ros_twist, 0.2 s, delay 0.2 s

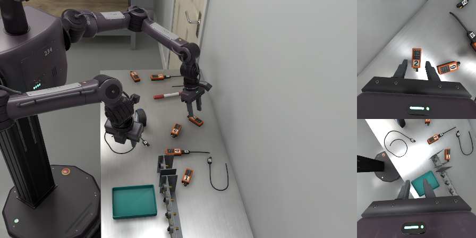R 502 -19 264, -5 28 -96, 98 21 1, 34. L 551 443 61, 30 -7 -95, -21 -98 0, 48. Base. Camera 947 -663 1182, -28 65 -71, 87 48 10

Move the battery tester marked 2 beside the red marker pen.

right_twist: {linear: {x: 0.002, y: 0.000, z: -0.001}, angular: {x: 0.00, y: 0.00, z: 0.00}}
right_gripper: {position: 0.034}
left_twist: {linear: {x: 0.026, y: -0.001, z: -0.079}, angular: {x: 0.00, y: 0.00, z: 0.00}}
left_gripper: {position: 0.048}
cmd_vel: {linear: {x: 0.000, y: 0.000}, angular: {z: 0.00}}
